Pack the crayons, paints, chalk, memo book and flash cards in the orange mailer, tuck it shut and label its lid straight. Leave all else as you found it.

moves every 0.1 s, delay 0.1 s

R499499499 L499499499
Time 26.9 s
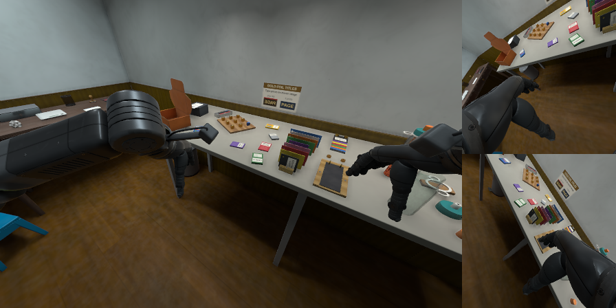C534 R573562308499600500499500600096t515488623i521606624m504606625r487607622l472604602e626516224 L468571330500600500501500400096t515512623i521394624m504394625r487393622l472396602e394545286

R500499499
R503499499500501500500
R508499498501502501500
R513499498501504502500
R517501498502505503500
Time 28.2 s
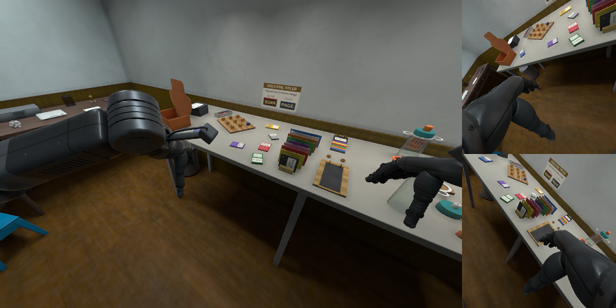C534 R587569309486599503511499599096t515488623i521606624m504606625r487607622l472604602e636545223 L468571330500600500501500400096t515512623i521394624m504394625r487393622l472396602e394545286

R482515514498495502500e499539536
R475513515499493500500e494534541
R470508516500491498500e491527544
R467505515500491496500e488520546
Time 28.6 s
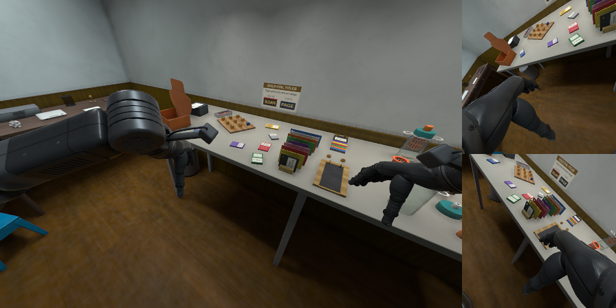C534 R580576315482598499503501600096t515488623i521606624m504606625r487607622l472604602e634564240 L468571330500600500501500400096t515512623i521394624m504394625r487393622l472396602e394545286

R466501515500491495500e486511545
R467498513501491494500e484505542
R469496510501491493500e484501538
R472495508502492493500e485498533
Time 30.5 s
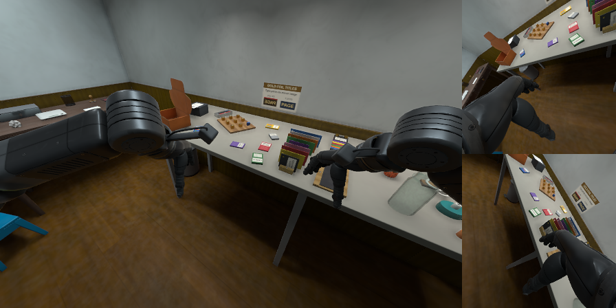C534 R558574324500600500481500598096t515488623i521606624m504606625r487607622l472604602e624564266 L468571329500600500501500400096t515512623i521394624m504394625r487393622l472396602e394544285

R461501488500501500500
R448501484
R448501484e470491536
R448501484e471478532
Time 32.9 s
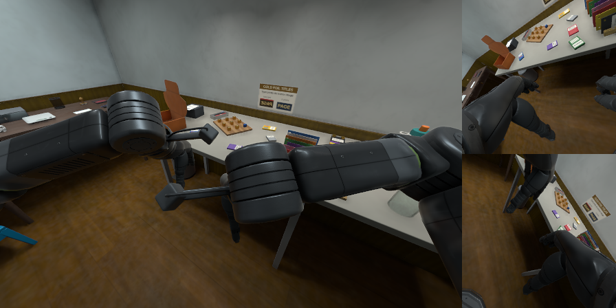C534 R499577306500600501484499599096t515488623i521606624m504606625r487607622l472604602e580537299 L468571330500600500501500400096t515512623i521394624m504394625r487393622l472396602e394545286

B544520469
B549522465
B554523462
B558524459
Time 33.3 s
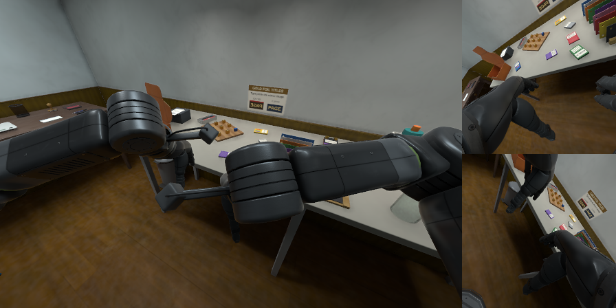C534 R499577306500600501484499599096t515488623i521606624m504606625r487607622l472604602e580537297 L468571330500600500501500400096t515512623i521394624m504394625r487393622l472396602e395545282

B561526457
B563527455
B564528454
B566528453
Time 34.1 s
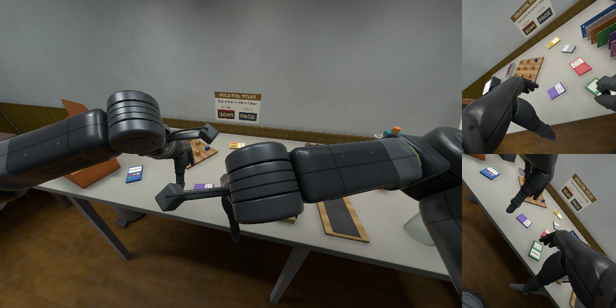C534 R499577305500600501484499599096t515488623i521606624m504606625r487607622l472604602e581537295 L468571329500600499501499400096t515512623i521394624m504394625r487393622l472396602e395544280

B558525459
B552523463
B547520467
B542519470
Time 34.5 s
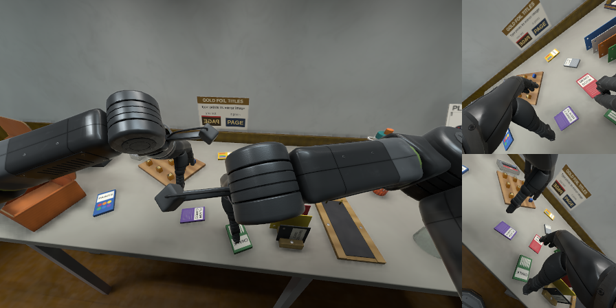C535 R499577305500600501484499599096t515488623i521606624m504606625r487607622l472604602e581537297 L468571329500600499501499400096t515512623i521394624m504394625r487393622l472396602e395544285

B536516474
B529513479
B523510484
B516507489
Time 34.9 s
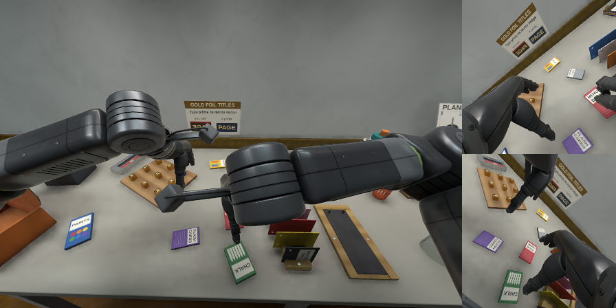C535 R499577305500600501484499599096t515488623i521606624m504606625r487607622l472604602e581537296 L468571329500600500501500400096t515512623i521394624m504394625r487393622l472396602e395544283

B509504493
hold
hold
hold
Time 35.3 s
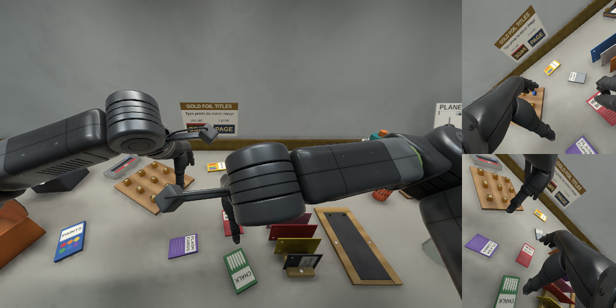C534 R499577305500600501484499599096t515488623i521606624m504606625r487607622l472604602e580537297 L468571329500600500501500400096t515512623i521394624m504394625r487393622l472396602e395544285

hold
hold
hold
hold
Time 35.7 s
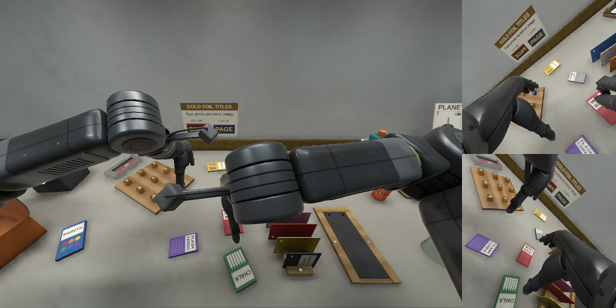C534 R499577306500600501484499599096t515488623i521606624m504606625r487607622l472604602e580537298 L468571329500600500501500400096t515512623i521394624m504394625r487393622l472396602e394544285

hold
R501519510t500502501i500498501m500498500r500498500l500499501
R501539522t500507502i500497501
R502553529t500502501i500498501
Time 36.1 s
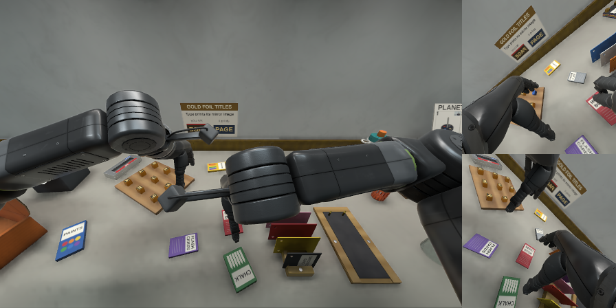C534 R499582308500600501484499599096t515489623i521605625m504605625r487606622l472604603e580538298 L468571329500600500501500400096t515512623i521394624m504394625r487393622l472396602e395545286

R502552529m500499500
R501548523t500498499e505528501
R501542516i500501500e503523500
R500532508e502518500
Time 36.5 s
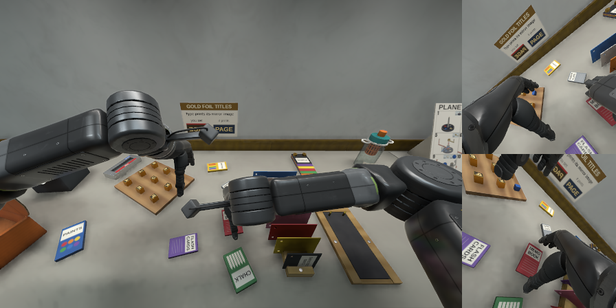C534 R499602318500600500484500599096t515490624i521602625m504604625r488605622l472603603e583552299 L468571329500600500501500400096t515512623i521394624m504394625r487393622l472396602e394545285

R501523503e501515500
R500512500e501508500
hold
R501507499
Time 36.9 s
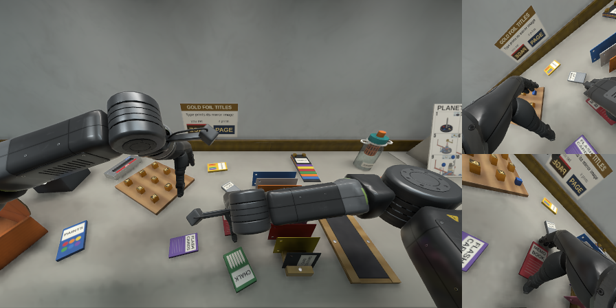C534 R499609321500600503484497599096t515490623i521604625m504603624r488605622l472603603e583557300 L468572330500600500501500400096t515512623i521394624m504394625r487393622l472396602e394545286

hold
hold
R501504498t500508501i500493500m500493501r500495500l500498501
R501502498t500513501i500488500m500487501r500489500l500493503
R501501498498499500500t500514501i500488500r500488500l500493503
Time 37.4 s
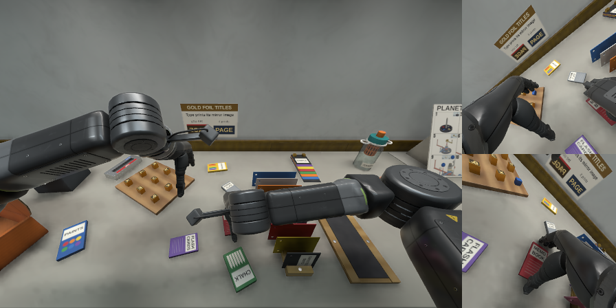C534 R499608321500600503484497599095t515491623i521599625m504603624r488602622l472602604e583557300 L468572330500600500501500400096t515512623i521394624m504394625r487393622l472396602e394545286

Ri500495500r500495500
R502501497t500497500i500499500m500494501r500495500l501495503
Rt501499500i500497500m500501500r500494500l501493503
R501501499t500503502i500494501m500499501
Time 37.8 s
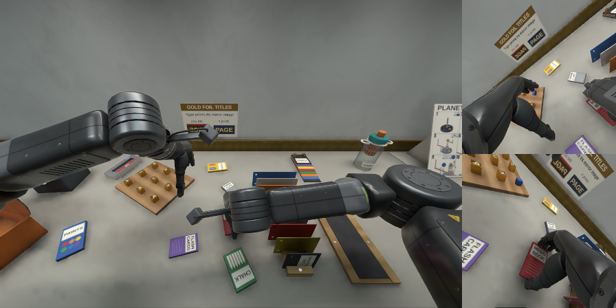C534 R499608321500600502483498599083t515494624i521593625m504593625r488592622l472594607e583557299 L468572330500600500501500400096t515512623i521394624m504394625r487393622l472396602e394545286

R501501498t500506502
Rt500508501i500495500m500497500r500499500l500497501
Ri500495500
Rm500497500
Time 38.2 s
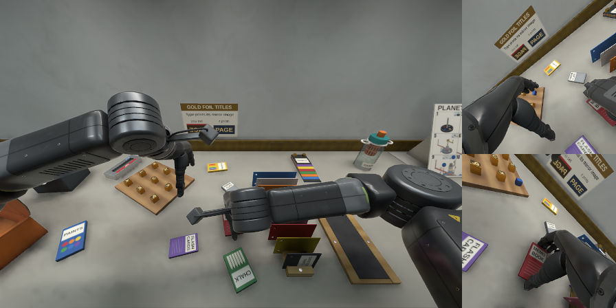C534 R499608321500600502483498599082t515494625i521591626m504593625r488589622l473589609e583557299 L468572330500600500501500400096t515512623i521394624m504394625r487393622l472396602e394545285

R502490498 L503501510500499500500t500495501i500505501m500506500r500506500l500504502
R503470499 L509505528500498500500t500489501i500511501m500511500r500511500l500508504
R506452502500501500500 L514508543500497500500t500489501i500512501m500512500r500512500l500508504
R509445503500502500500e507467495 L515509549501496500500t500491500i500508500m500506500r500506500
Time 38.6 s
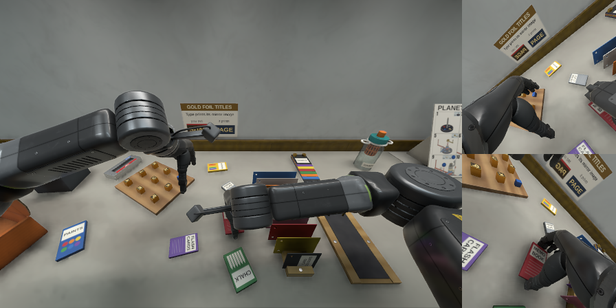C534 R499604321500600501483499599081t515495624i521591625m504592625r488589622l473587610e584555299 L469572334500600500502500400092t515507624i521400625m504399625r488399622l472400604e397545287

R517448506499502500500 L515509550501496500500t500488501i500505501m500503500r500506500l501505502
R526454510499502500500 L515509550501496500500t500498500i500501500m500502500r500502500l501504502
R536465515500502500500 L515511549502496500500t500494500i500502500r500504500e533503516
R543476519500502500500 L515514549502495500500t501481499i500510500m500506500e533503514
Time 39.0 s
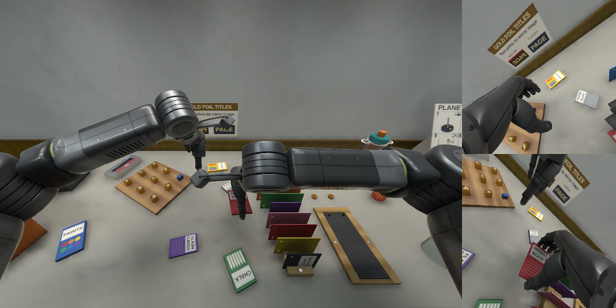C534 R507582324500600500486500599081t515495624i521591625m504592625r488589622l473587610e592543294 L475576356500600499508499400072t515495625i521409626m504407625r488408622l473407608e411547295

R548485521500502500500 L514518547502495500500t500501500i500501500m500503500
R550490522500502500500 L514522547501495500500
R550493521500502500500 L513527544501496500500
R549494521500502500500 L512530541502496500500
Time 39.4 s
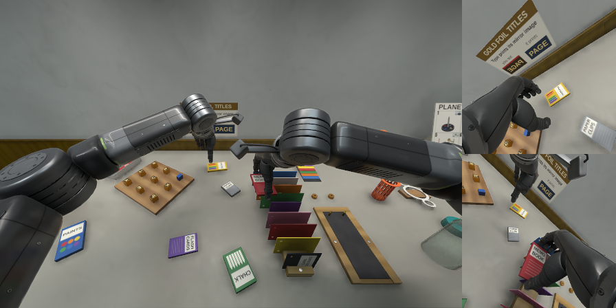C534 R523577331500600500488500599081t515495624i521591625m504592625r488589622l473587610e602543287 L480583373500600500514500401065t515491625i521412626m504411625r488410622l473408608e422549299

R538495517e521503482 L508526530502497500500
R520497508 L504514516
L500503504
hold
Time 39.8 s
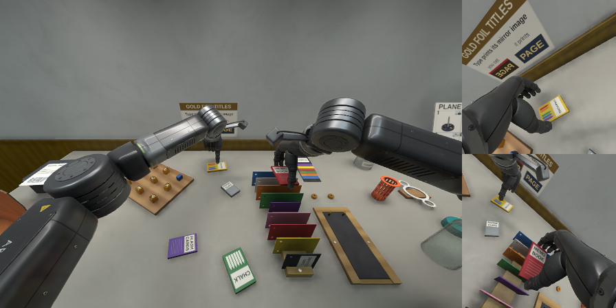C534 R538576338499600500490500599081t515495624i521591625m504592625r488589622l473587610e611545280 L483593385500600501518501402071t515496625i521410626m504410625r488410622l473408608e433553302

hold
hold
R500499500
L500498498
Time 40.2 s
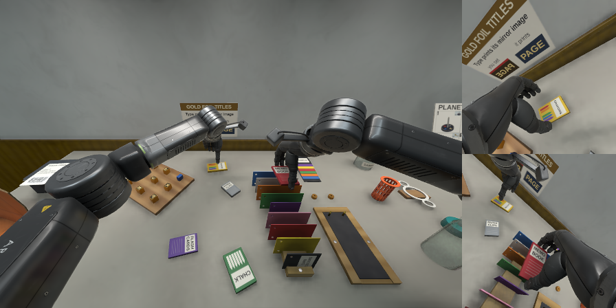C534 R538576338500600500490500599081t515495624i521591625m504592625r488589622l473587610e611545280 L483593385500600502518502402071t515496625i521410626m504410625r488410622l473408608e434554302

hold
hold
hold
L500514500t500499500i500501500m500502500r500502500l500501501
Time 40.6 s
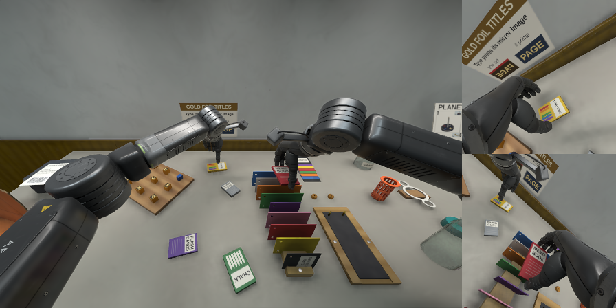C534 R538576338500600500490500599081t515495624i521591625m504592625r488589622l473587610e611545280 L484592385500600502518502402071t515496625i521410626m504410625r488410622l473408608e433553302

L501529500t500497500i500500499m500501500l500502501
L501535500t500485500i500506500m500504500
L500527500500500500500t500501500i500499500m500501500
L500520499t500489499i500507500m500504500e502508500
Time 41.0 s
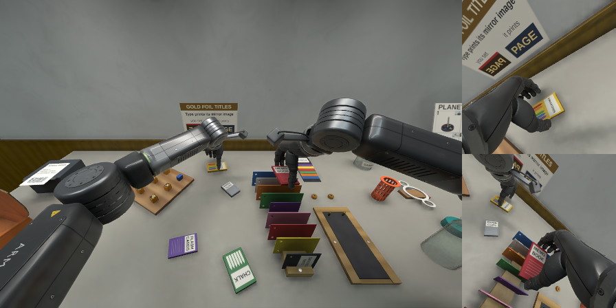C534 R538576338500600500490500600081t515495624i521591625m504592625r488589622l473587610e611545280 L484602386500600502518502402060t515488625i521413625m504413625r488412622l473410609e434558302

L500515499t500507499i500499500m500499500
L499508499
hold
Rt501507501i499494500r500499500
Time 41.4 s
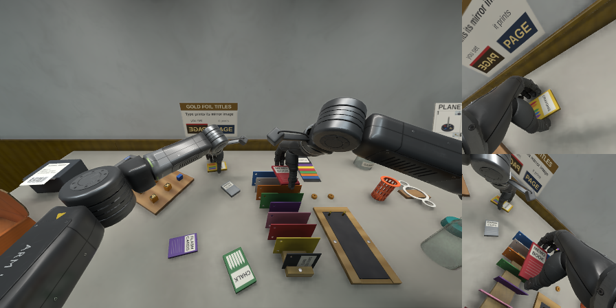C534 R538575338500600500490500599081t515495624i521591625m504592625r488589622l473587610e611545280 L484608386500600502518502402064t515491624i521413626m504413625r488412622l473410609e434561302

Lt500503500
hold
Lt500494501i500504500m500506500r500506500l500505500
Lt500487500i500510500m500511500r500511500l500510500
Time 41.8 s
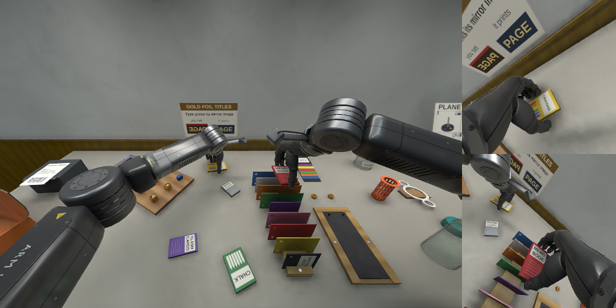C534 R538576338500600500490500599081t515495624i520590625m504591625r488588622l473587610e611545280 L484608386500600501518501402066t515493624i521413626m504412625r488412622l473410609e434561302

Li500511500m500512500r500512500l500511500
Li500510500m500505500r500505500l499504500
Lt500501500i500501500m500500499r500505500l500505500
Lt500495499i500501499m500500499r500501500l500503500
Lt500491499i500503499m500502499
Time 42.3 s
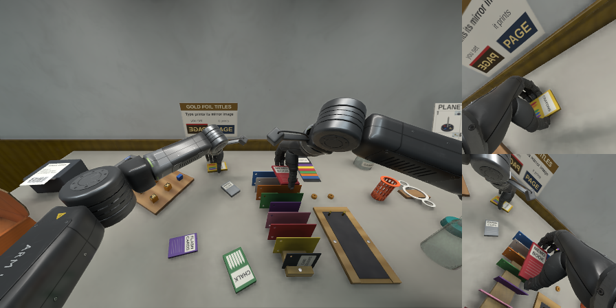C534 R538576338500600500490500599081t515495624i520590625m504591625r488588622l473587610e611545280 L484607386500600501518501402051t515487624i521422625m504421625r488423622l473424609e434561302

Rt499508502i500495501r500499500 Lt500487499i500505499m500503500r500501500
hold
L499500499i500506500m500504500l500502500
Lt501488499
Li500507499
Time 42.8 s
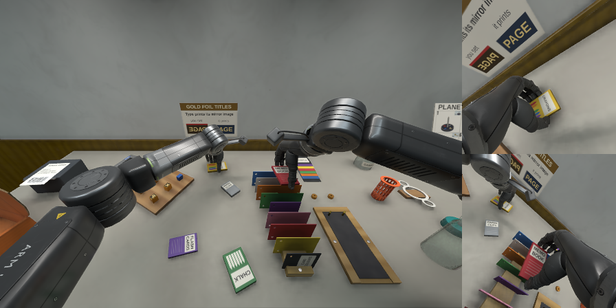C534 R538576338500600500490500599081t514495625i521591626m504591625r488587622l473587610e611545281 L484607386500600501518501402049t515486624i521422625m504422625r488423622l473425609e434561302

Lm500504499
Li500506499
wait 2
L499490498
L499479496
L498464490500501500500
L497457481500503500500
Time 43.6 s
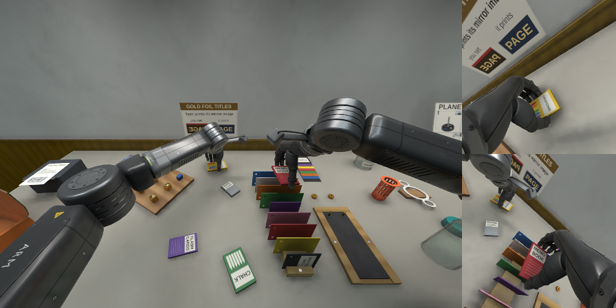C534 R538576338500600500490500599081t514495625i521591626m504592625r488587622l473587610e611545280 L484604385500600501518501402049t516486624i521422625m504422625r488423622l473426609e434559302

L496453473500505500500e477478496
L495456466500506500500e473479494
L494461458500506500500e470482492
L494469452499506500500e468487490
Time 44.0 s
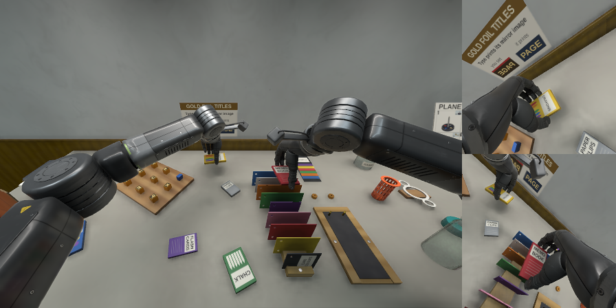C534 R538575338500600500490500599081t514495625i521591626m504592625r488587622l473587610e611545280 L483588376499600502512502401049t516486624i521422625m504422625r488423622l473426609e425551300

L493479447499506500500e468492489
L493487444499506500500t499487498e468496488
L493493442499506500500e469499487
L493497442498506500500e473502488
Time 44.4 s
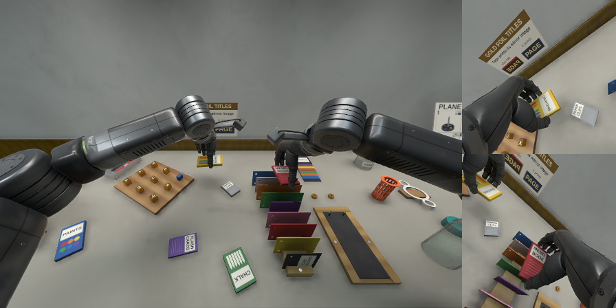C534 R538575338500600500490500599081t514495625i521591626m504592625r488587622l473587610e611545280 L481578354500600502503502400049t515486624i521422625m504422625r488423622l473426609e409547295

L493498442498506500500e474500487
L493499442499506500500
L493499442499506500500
L494499441499506500500
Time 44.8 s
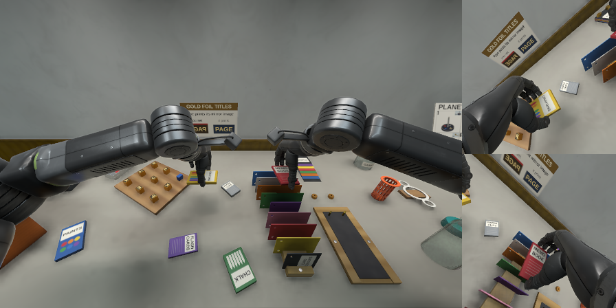C534 R538575338500600500490500599081t514495625i521591626m504592625r488587622l473587610e611545281 L478578332500600502495502400049t515486624i521422625m504422625r488423622l473426609e400547290

Rt501508501i500494500r500499500 L494498441498506500500
L494498446498505500500e488495491
L496499464499503500500
L498499483
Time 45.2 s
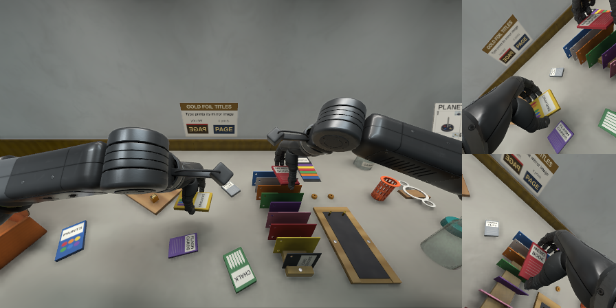C534 R538576338500600500490500599081t515495625i521591625m504592625r488587622l473587610e611545281 L476578313500600501488501401049t515486624i521422625m504422625r488423622l473426609e396547287

hold
hold
hold
L500499499 B499501500
